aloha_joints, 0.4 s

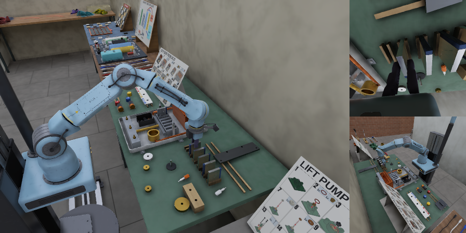R joints -9 57 -45 78 21 74 118, 655 -152 71, 0 0 -100, 0 -100 0, 16. Torso joints 456. Base. Camera 284 -844 772, 30 77 -57, 92 -38 -3
[-0.160, 0.991, -0.785, 1.354, 0.368, 1.292, 2.051, 0.22, 0.456, 0.000, 0.000, 0.000]

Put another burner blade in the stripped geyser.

[-0.164, 0.994, -0.784, 1.356, 0.371, 1.288, 2.055, 0.00, 0.456, 0.000, 0.000, 0.000]
